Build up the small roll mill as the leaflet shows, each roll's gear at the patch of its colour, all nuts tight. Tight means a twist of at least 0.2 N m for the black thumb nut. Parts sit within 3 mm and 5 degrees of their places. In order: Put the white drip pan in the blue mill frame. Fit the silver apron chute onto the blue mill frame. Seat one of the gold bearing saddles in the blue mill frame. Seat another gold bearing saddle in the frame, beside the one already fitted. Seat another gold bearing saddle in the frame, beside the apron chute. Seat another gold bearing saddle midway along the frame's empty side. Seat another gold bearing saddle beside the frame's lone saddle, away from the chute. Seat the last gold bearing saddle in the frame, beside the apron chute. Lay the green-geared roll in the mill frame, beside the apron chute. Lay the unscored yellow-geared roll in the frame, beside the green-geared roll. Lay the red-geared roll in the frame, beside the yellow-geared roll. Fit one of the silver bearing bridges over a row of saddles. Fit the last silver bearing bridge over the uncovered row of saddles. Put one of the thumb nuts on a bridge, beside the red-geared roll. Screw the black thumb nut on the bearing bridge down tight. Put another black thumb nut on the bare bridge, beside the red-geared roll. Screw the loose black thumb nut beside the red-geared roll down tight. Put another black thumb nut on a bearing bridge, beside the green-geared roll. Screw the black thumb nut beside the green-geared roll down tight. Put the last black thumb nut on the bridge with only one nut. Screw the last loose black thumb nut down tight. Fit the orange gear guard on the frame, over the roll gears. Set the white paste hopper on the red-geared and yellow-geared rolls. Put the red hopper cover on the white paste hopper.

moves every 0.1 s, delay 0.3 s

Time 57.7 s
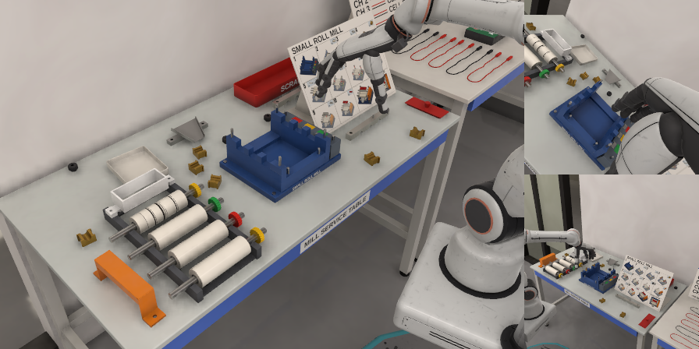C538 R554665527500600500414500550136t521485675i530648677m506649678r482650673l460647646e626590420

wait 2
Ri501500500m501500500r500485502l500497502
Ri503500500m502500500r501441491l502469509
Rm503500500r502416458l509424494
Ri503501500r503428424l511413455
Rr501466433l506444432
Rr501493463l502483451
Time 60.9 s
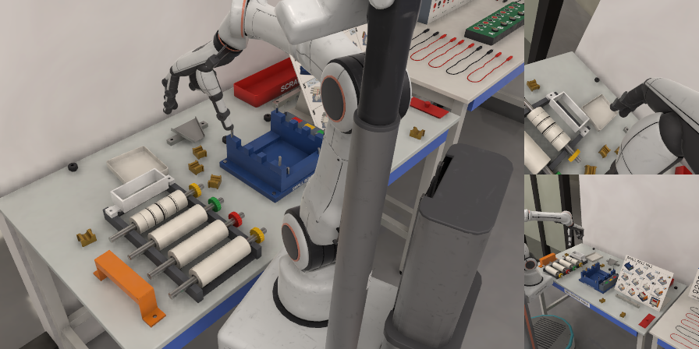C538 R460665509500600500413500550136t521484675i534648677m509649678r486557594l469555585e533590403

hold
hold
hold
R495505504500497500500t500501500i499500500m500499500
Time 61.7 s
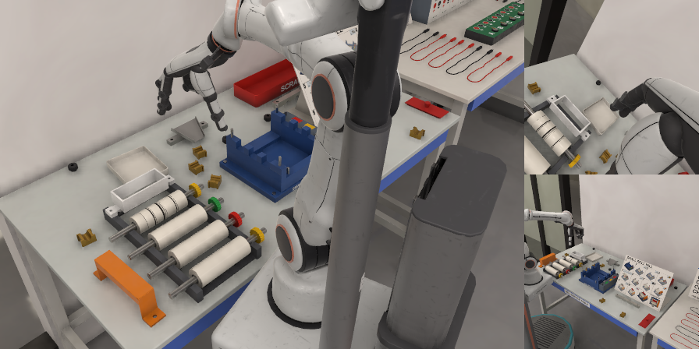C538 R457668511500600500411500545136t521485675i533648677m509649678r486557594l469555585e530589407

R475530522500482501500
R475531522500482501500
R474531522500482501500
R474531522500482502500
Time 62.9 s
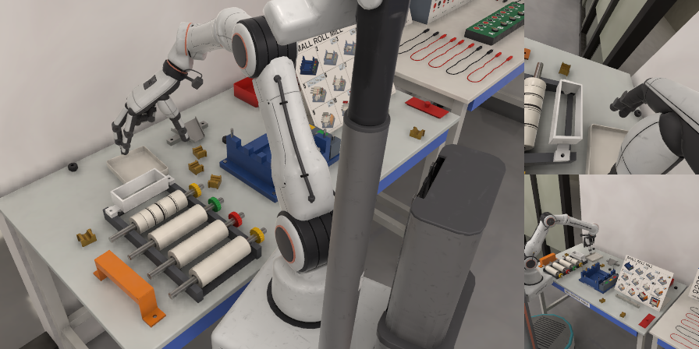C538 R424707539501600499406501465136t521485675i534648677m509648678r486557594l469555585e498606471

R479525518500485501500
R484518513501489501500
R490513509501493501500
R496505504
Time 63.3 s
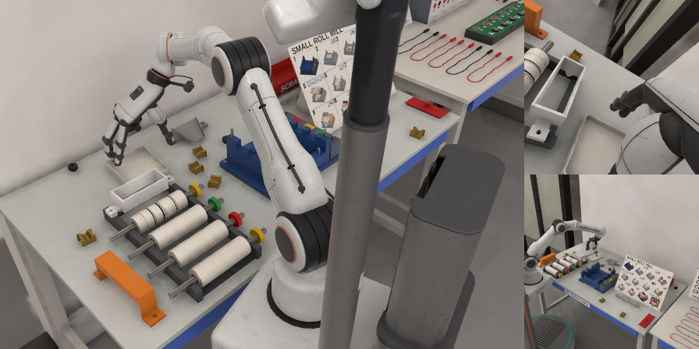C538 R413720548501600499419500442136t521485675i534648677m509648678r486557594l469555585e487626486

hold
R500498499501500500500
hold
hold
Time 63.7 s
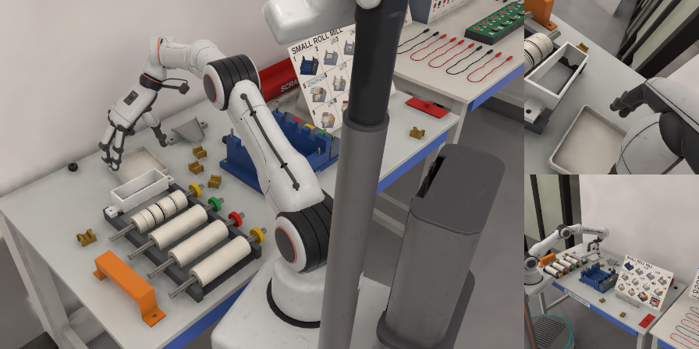C538 R411724550500600500423500437136t521485675i534648677m509648678r486557594l469555585e485634489

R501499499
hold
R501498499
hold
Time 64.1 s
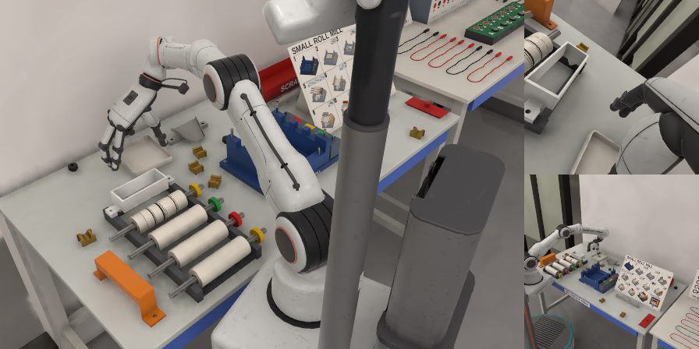C538 R411723550500600500423500437136t521485675i534648677m509648678r486557594l469555585e484633489

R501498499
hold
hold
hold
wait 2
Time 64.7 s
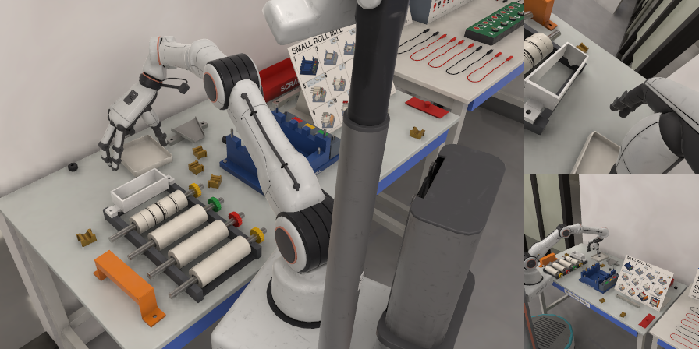C538 R411723550500600500423500437136t521485675i534648677m509648678r486557594l469555585e485633489

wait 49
R501499505
R502499512
R503500518
R503500520
R503500518
R501499513500500501500
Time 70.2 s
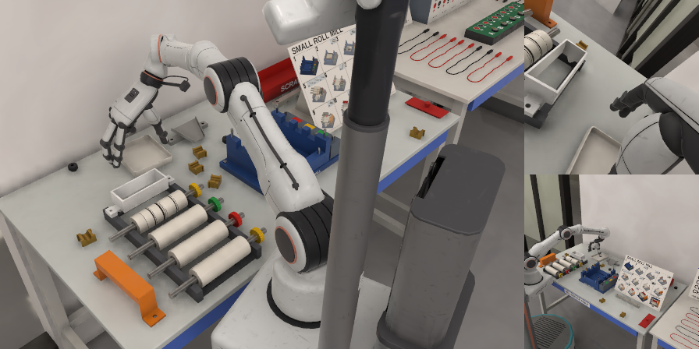C538 R411723555500600500423500437136t521485675i534648677m509648678r486557594l469555585e484639492

R501499505
R501499501500500500500
hold
hold
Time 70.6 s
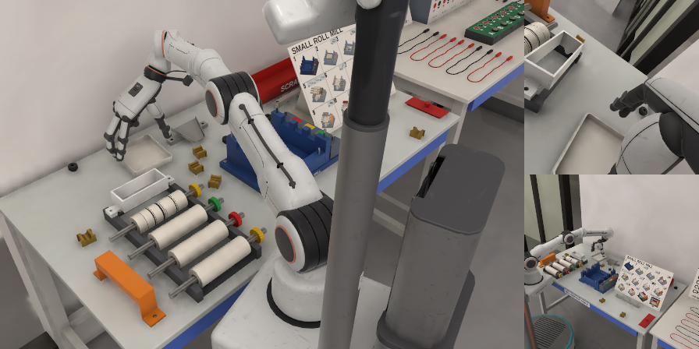C538 R412723561500600499423499437136t521485675i534648677m509648678r486557594l469555585e484647496

hold
hold
hold
hold
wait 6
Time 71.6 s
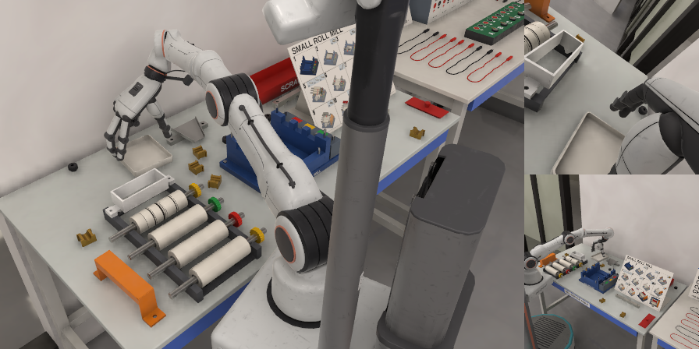C538 R412723561500600499423499437136t521485675i534648677m509648678r486557594l469555585e484648496

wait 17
R500505498
R500512498
R500518499
R500518499t500504501i500496501m500497500
R500515499m500496500
R501510499501500500500t500503501
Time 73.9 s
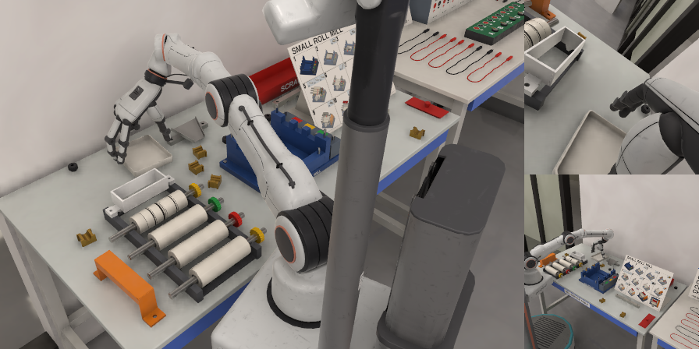C538 R412728561500600499423500437136t521485675i534648677m509648678r486557594l469555585e484650497

R501505499
hold
hold
hold
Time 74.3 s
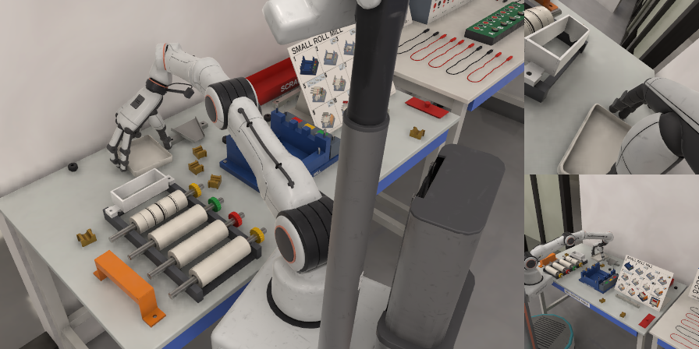C538 R412734561500600500423500437134t521489676i534644678m509645678r486557594l469555585e483651497

Rt500506500i500496500m500495500
hold
Rt500506500m500495500
Rt500498500i500502500m500495500
Rt500506501i500498500m500498500l501500499
Rt500517502i499493501m500493500r500501497l501501497
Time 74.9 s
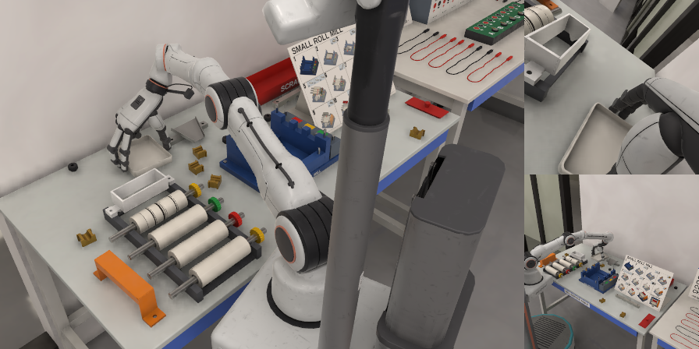C538 R412734561500600500423500437126t521493676i534641678m509641678r486557594l469555585e483651497

Rt500529503i499488502m500490501r500500496l501501496
Rt500528502i499488502m500487500r500500496
R501493499t500528502i499486502m500486500r500500496l501501496
R502483499t500526501m500485500r500500496
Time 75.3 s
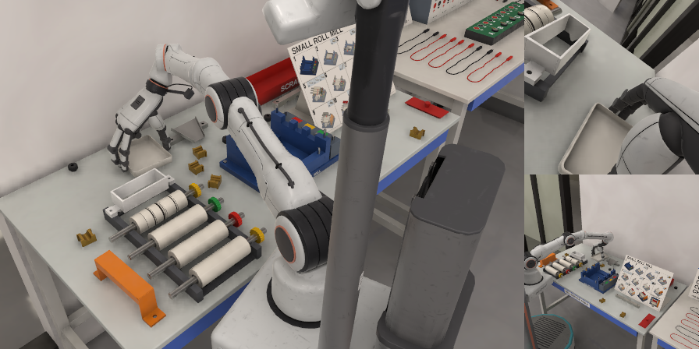C538 R412734561500600500423500437123t522495677i534640678m509640678r486557592l470556583e483651497

R509474498500504501500r500501496l501501497
R520467497500509500500r500501496l500501497
R531464497500513500500
R537465496500516500500t501527502r500501496l500501497
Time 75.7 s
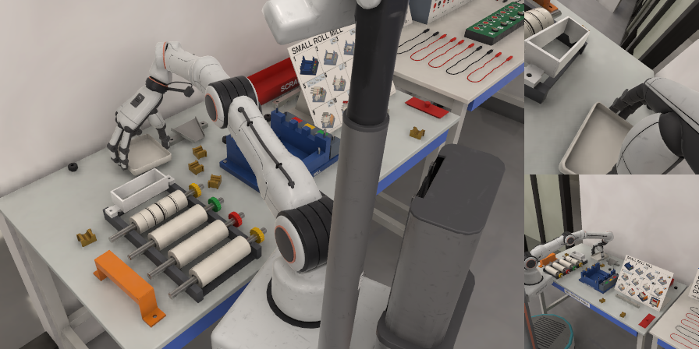C538 R412729561500600500422500437122t521496677i533640678m509640678r486557587l470557579e485645496

R542467495500518500500
R542467495500518500500r500501497l500501497
R541468495500518500500
R542468495499518500500r499502498l500501498
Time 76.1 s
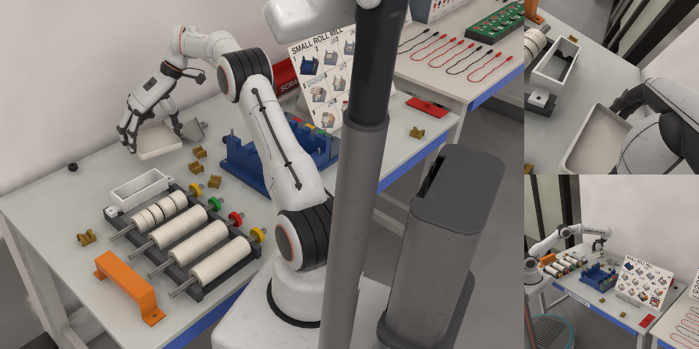C538 R426715560500600500410500455122t521496677i533639678m509639678r486558583l469558575e497621486

R542471495499518499500
R542477496500518499500
R542483496500518499500
R543490496500518499500
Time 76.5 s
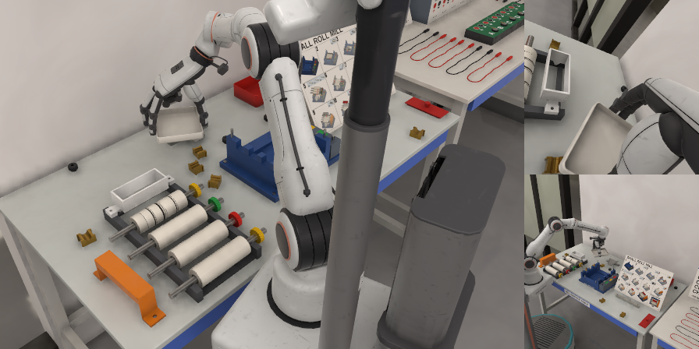C538 R444702558499600500402499482122t521496677i533639678m509639678r486559580l469560573e508606474

R541496496500518499500
R541498495500518499500
R542499495500518499500
R543499496500518499500
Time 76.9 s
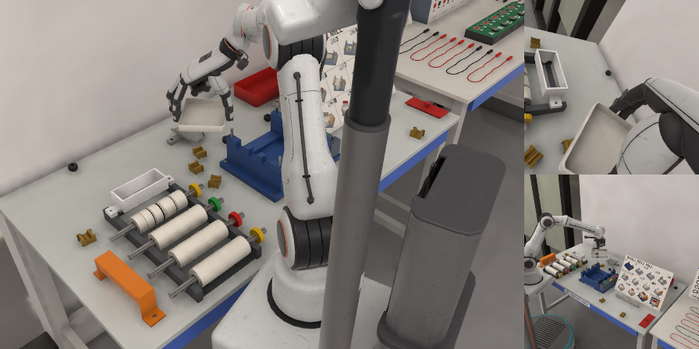C538 R463696557499600500401499511122t521496677i533639678m509639678r486560580l469560572e517597461

R542499496500518499500
R541499495500518499500
R540500495500518499500
R540502496500517499500
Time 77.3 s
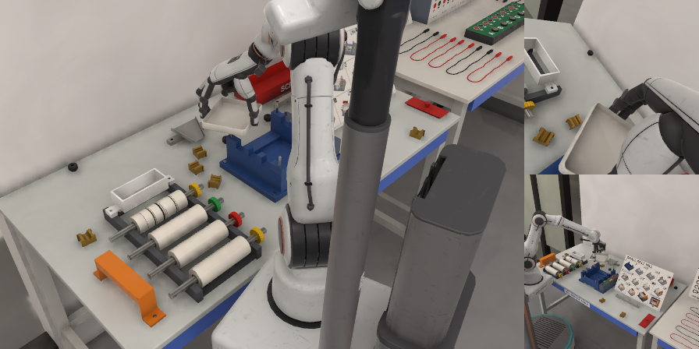C538 R481696556499600500408499538122t521496677i533639678m509639678r486560580l469560572e522592451

R536509497500515499500
R530522497500513499500
R520532497500509499500
R510537498500504498500
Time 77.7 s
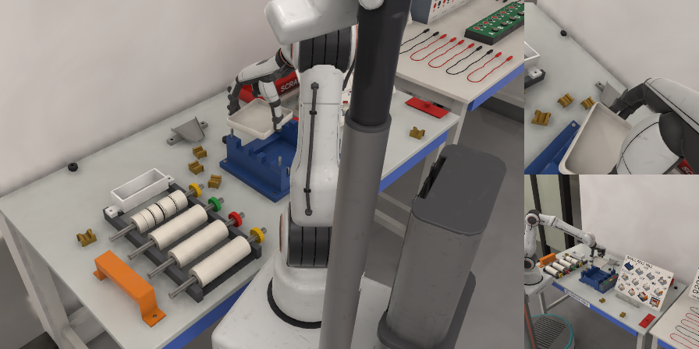C538 R499697554498600500421499561122t521496677i533639678m509639678r486560580l469560572e525590443

R503535499500501498500
R500526500
R499517500
R499507499
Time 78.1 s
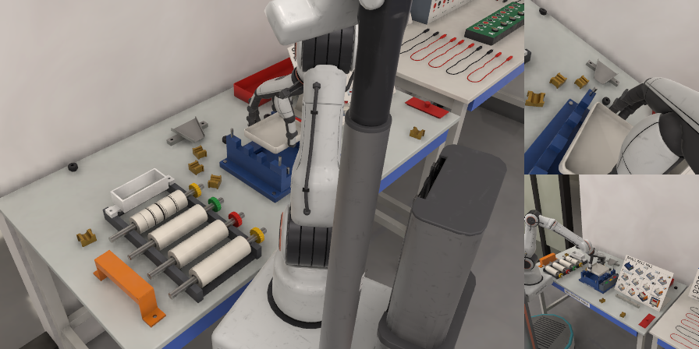C538 R507711553499600499429500570122t521496677i533639678m509639678r486560580l469560572e526591448

hold
hold
hold
hold
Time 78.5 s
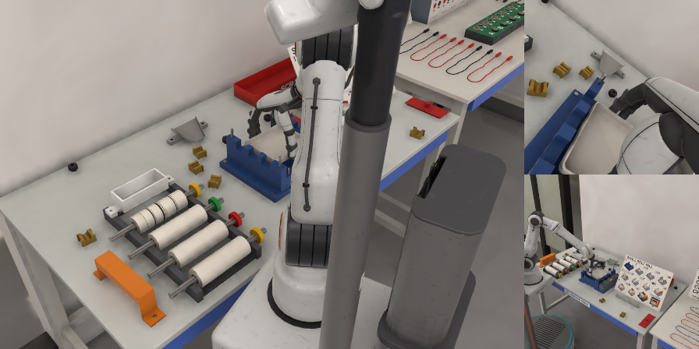C538 R507717553500600499429500570122t521496677i533639678m509639678r486560580l469560572e526592450

R499500500
R498500500
hold
Rt502527502i500487502r500501499
hold
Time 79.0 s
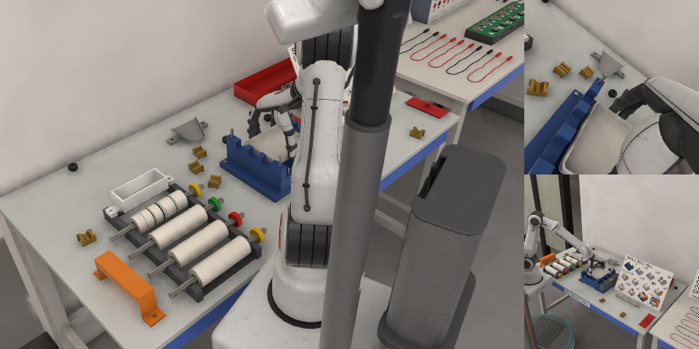C538 R506717553500600500429500570122t521496677i533639678m509639678r486560580l469560572e526592451

R500500499
R501506499501500500500
R502513499502500499500
R501517499
R500516499
R500513500
